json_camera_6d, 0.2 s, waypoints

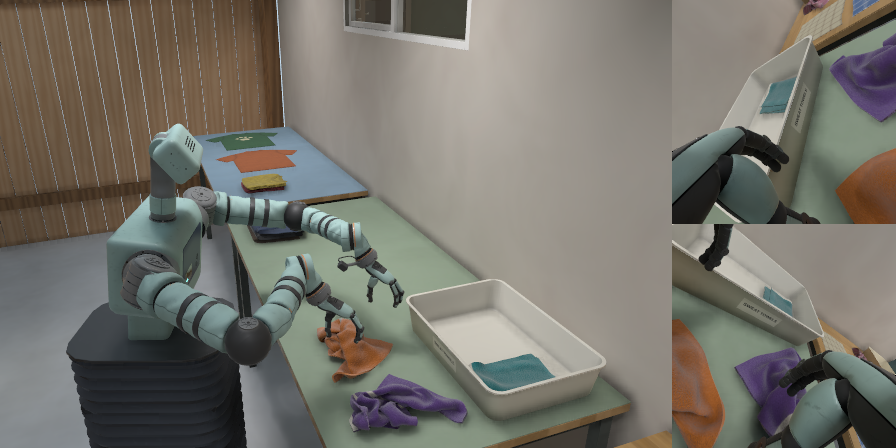R 18 277 1390, 4 92 38, 96 7 -27, 59, tips 13 3 105, 18 75 105, 4 75 105. L 132 214 1553, 2 92 39, -94 -12 33, 59, tips 13 -3 105, 18 -75 105, 3 -75 105. Base. Camera 939, -3 -92 -38
{"right": {"position": [0.018, 0.277, 1.390], "rotation": [0.277, -0.376, 0.884, 0.960, 0.069, -0.272], "gripper": 0.059, "thumb": [0.013, 0.003, 0.105], "index": [0.018, 0.075, 0.105], "middle": [0.004, 0.075, 0.105]}, "left": {"position": [0.132, 0.214, 1.553], "rotation": [-0.350, 0.371, -0.860, -0.937, -0.124, 0.328], "gripper": 0.059, "thumb": [0.013, -0.003, 0.105], "index": [0.018, -0.075, 0.105], "middle": [0.003, -0.075, 0.105]}, "base": [0.000, 0.000, 0.000]}

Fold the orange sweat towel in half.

{"right": {"position": [0.010, 0.292, 1.401], "rotation": [0.294, -0.377, 0.878, 0.955, 0.089, -0.282], "gripper": 0.059, "thumb": [0.013, 0.003, 0.104], "index": [0.017, 0.075, 0.105], "middle": [0.004, 0.074, 0.105]}, "left": {"position": [0.135, 0.241, 1.548], "rotation": [-0.349, 0.373, -0.859, -0.937, -0.132, 0.324], "gripper": 0.060, "thumb": [0.013, -0.004, 0.104], "index": [0.018, -0.075, 0.105], "middle": [0.003, -0.076, 0.106]}, "base": [0.000, 0.000, 0.000]}
